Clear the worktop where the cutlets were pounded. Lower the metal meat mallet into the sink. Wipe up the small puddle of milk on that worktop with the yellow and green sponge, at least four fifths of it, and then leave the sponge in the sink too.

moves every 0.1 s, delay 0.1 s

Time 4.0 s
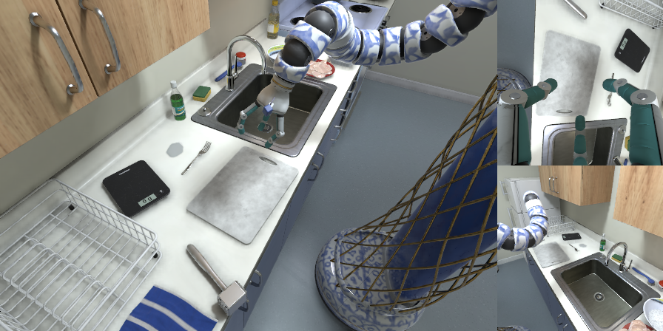C548 R509635397464592486435487575079t500453647i541524647m459524647e571593460

R486500429498500499500
R485499429
R485499429498499500500
R486499429
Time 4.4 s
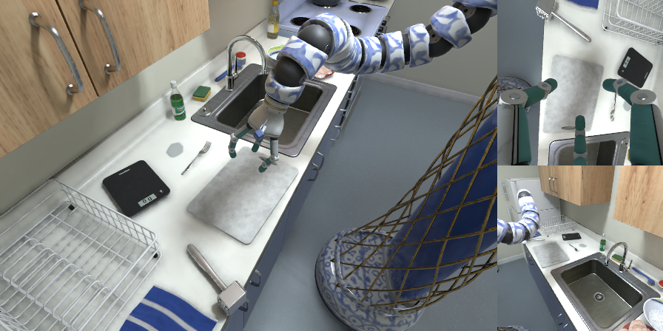C548 R504635374466593484435489575079t500453647i541524647m459524647e565592438

R486499429499500500500
R486499429499500500500
R486500430499500500500
R485499431499500500500
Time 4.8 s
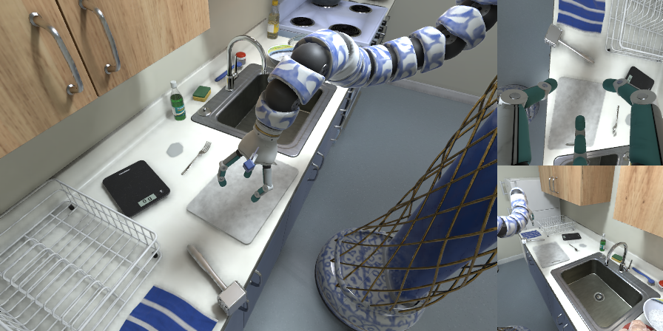C548 R500635350468593483435491575079t500453647i541524647m459524647e564590413

R486499433498500500500
R487498436
R488500440e505481433
R488499443499500501500e501480437
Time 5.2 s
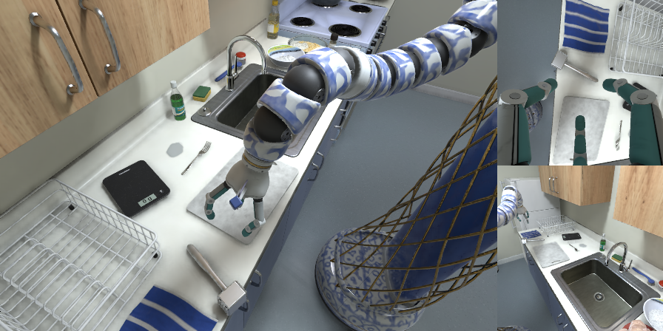C548 R495635327469593481435494575079t500453647i541524647m459524647e565583388

R490499449e498479445
R491497460e497480459
R493495473e498483474
Re498492487
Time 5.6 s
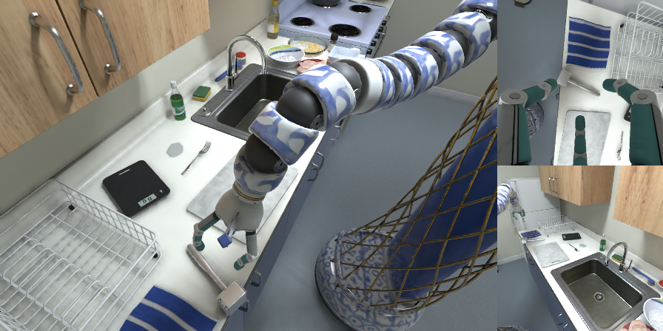C548 R492636311469593481434494575079t500453647i541524647m459524647e565576368

R498496495499499501500
R499498500
hold
hold
